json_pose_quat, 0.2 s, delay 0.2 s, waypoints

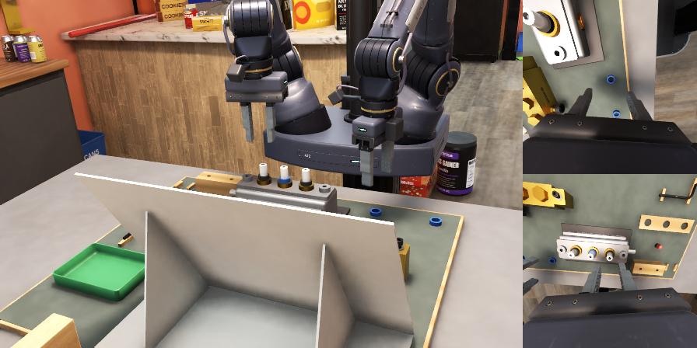R 503 -38 189, 0 0 -100, 18 -98 0, 32. L 434 176 107, 0 0 -100, -97 25 0, 64. Base. Camera 1363 422 542, -80 -43 -41, -44 89 -8
{"right": {"position": [0.503, -0.038, 0.189], "rotation": [0.000, 0.996, 0.090, 0.002], "gripper": 0.032}, "left": {"position": [0.434, 0.176, 0.107], "rotation": [0.000, -0.613, 0.790, 0.000], "gripper": 0.064}, "base": [0.000, 0.000, 0.000]}

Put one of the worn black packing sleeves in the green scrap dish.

{"right": {"position": [0.504, -0.039, 0.190], "rotation": [0.002, 0.996, 0.093, -0.001]}, "left": {"position": [0.430, 0.176, 0.089], "rotation": [0.000, -0.610, 0.792, 0.000]}}
